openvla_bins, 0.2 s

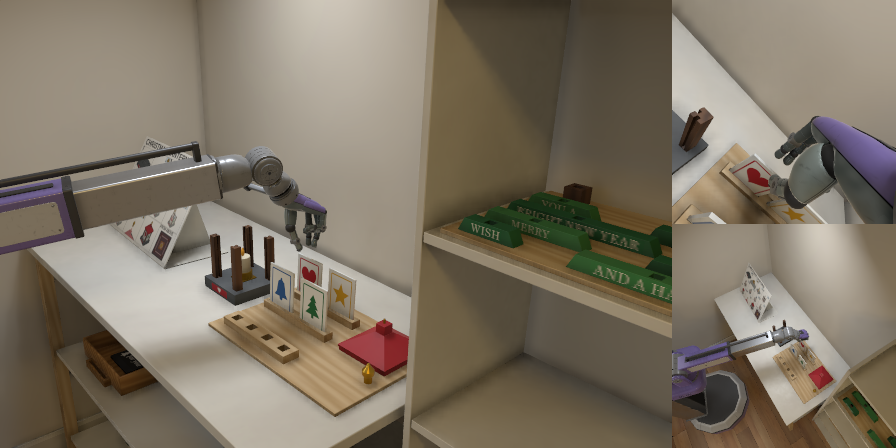R -70 43 1419, 6 96 28, 70 -24 67, 22, tips 15 29 122, 24 66 123, 6 66 123, -9 32 78, -19 32 71. Base. Camera 1494, 1 -94 -35

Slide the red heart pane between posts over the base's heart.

133 135 128 129 136 132 59 128 128 128 128 128 128 128 128 128 128 128 128 128 128 128 128 128 128
